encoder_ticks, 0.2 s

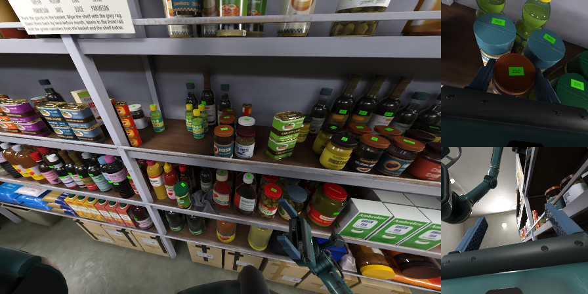R joints -1 24 -24 86 -14 81 -122, 358 -116 1046, 12 65 75, 99 -17 -1, 100. L joints 139 18 -80 56 77 -96 -140, 549 164 1590, 81 9 -58, 11 -99 0, 63. Torso joints 493. Base. Head 10 35. Camera 116 15 1438, 81 14 -57, 17 -98 0
2033,2319,1778,3031,1894,2972,664,100,3625,2258,1137,2683,2921,951,454,63,493,0,0,2048,2162,2446

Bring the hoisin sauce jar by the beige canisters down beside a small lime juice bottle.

2033,2319,1778,3031,1894,2972,664,100,3635,2242,1140,2648,2918,950,434,54,493,0,0,2048,2162,2447
